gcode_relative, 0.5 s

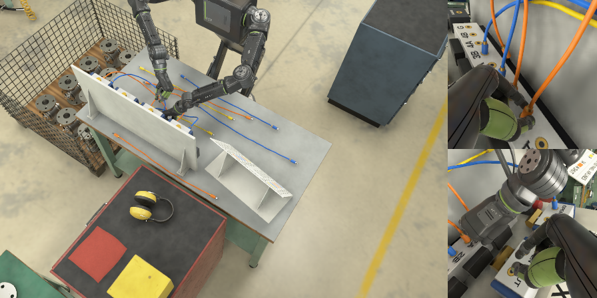R 618 6 1048, 65 -18 -74, -3 97 -26, 0, tips 15 37 124, 17 57 126, 6 43 70, -10 41 62, -21 40 56. L 657 57 860, 67 17 -72, 2 97 25, 3, tips 16 -33 125, 16 -58 127, 6 -45 63, -10 -43 56, -22 -42 51. Base. Camera 1391 815 2550, -42 -23 -88, -54 84 3

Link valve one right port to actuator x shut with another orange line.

T1 G91 G1 X-50.1 Y-52.7 Z-43.1 A5.7 B4.2 C-1.3 S18.9
T1 M100 (thumb) 0.0 -5.2 -0.3
T1 M100 (index) -0.6 4.4 -0.6
T1 M100 (middle) 0.0 -0.1 1.2
T1 M100 (ring) 0.0 -1.1 1.9
T1 M100 (little) -0.2 -0.5 2.2
T2 G91 G1 X-0.3 Y-0.5 Z0.3 A0.0 B0.0 C0.0 S0.0
T2 M100 (thumb) 1.5 -7.5 -3.3
T2 M100 (index) 1.3 7.6 -4.3
